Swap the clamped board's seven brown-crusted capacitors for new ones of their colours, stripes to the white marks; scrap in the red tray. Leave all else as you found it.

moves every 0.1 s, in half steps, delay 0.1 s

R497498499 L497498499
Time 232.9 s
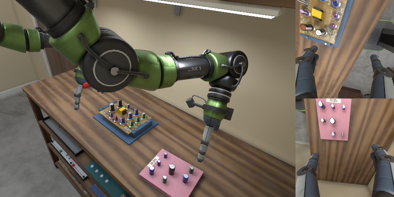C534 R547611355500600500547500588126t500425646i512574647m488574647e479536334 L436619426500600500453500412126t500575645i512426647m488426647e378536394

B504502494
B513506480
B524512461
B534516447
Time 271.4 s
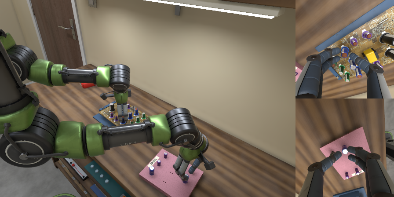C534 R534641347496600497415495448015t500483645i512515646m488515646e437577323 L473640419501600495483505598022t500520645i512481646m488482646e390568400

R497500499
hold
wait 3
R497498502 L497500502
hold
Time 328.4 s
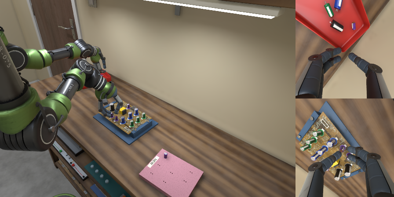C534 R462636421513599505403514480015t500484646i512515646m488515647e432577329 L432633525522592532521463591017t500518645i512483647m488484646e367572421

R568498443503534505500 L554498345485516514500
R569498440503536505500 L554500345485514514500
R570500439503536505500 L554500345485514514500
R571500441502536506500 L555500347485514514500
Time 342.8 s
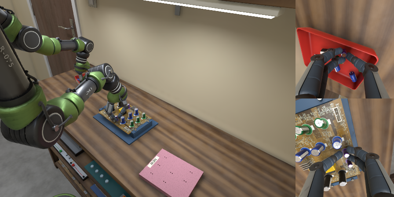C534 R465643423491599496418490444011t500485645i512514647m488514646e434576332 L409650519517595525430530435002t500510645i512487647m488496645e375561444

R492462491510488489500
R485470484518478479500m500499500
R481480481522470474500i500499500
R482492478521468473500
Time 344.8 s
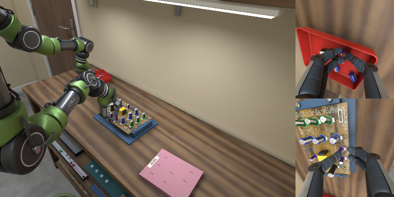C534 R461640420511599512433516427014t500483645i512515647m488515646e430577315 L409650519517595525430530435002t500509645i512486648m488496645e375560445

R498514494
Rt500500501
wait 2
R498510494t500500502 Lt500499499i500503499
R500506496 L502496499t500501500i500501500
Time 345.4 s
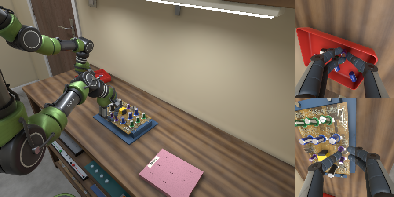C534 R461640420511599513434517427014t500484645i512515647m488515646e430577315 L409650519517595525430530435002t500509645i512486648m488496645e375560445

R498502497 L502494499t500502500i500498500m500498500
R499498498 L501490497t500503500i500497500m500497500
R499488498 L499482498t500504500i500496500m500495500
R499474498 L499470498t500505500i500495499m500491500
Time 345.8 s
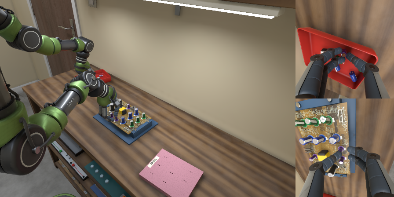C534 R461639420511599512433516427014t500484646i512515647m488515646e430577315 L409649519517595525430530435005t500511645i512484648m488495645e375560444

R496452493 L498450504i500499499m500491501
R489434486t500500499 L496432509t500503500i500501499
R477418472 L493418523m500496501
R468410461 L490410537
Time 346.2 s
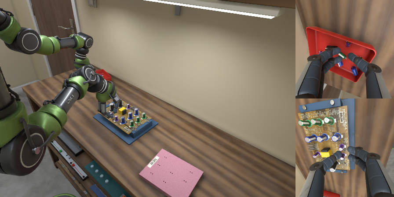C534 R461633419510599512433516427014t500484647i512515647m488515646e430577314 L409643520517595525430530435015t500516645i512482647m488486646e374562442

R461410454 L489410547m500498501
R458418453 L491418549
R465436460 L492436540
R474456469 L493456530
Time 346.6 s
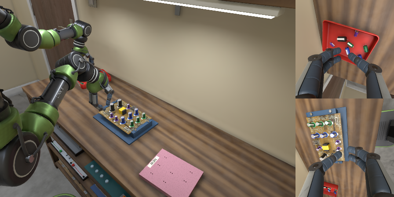C534 R455618413511599512433516427014t500484646i512515647m488515646e430576307 L408628527517595525430530435017t500517645i512483647m488484647e374560447

R485476481 L495474515
L497488507
hold
hold
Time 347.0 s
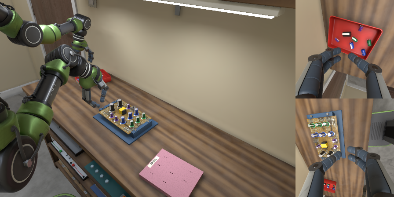C534 R451612409510599512433516427014t500484646i512515647m488515646e431575304 L407622531517595525430530435017t500517645i512483647m488484647e374557450

hold
L501498497
hold
hold
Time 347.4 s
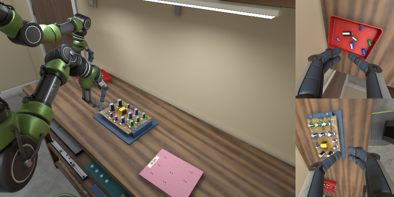C534 R451612409510599512433515427014t500484646i512515647m488515646e431575304 L407622531517595525430530435017t500517645i512483647m488484647e374557450

hold
hold
hold
hold
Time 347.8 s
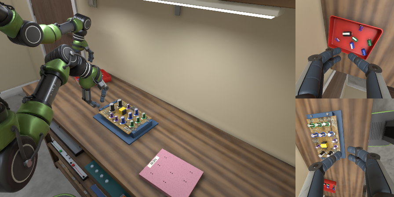C534 R451612409510599512433515427014t500484646i512515647m488515646e431575304 L407622531517595525430530435017t500517645i512483647m488484647e374557450

done
